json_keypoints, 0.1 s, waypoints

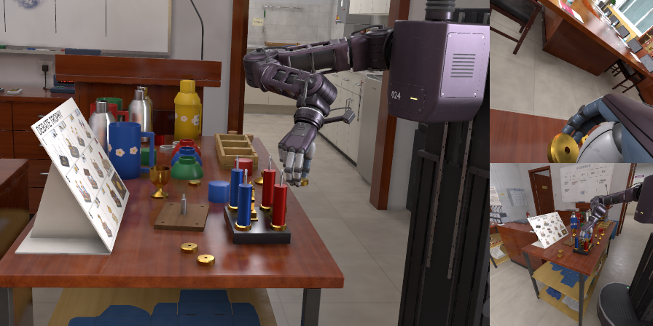R 412 34 926, 0 0 -100, 83 56 0, 31, tips 12 16 105, 19 60 105, 5 59 105, -8 36 47, -19 35 43. Base. Camera 1051 1065 1245, -43 -87 -23, -90 43 5
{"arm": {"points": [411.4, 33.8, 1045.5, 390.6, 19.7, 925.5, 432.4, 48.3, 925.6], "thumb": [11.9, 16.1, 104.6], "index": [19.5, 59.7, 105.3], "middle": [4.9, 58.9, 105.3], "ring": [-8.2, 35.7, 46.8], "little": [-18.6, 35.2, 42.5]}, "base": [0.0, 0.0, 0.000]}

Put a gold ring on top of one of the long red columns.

{"arm": {"points": [413.0, 1.6, 1071.4, 397.9, -8.7, 951.5, 427.7, 12.3, 951.4], "thumb": [12.3, 28.3, 102.5], "index": [18.9, 54.7, 104.2], "middle": [4.8, 52.9, 103.3], "ring": [-8.3, 35.4, 46.9], "little": [-18.4, 35.3, 42.3]}, "base": [0.2, 0.5, 0.000]}
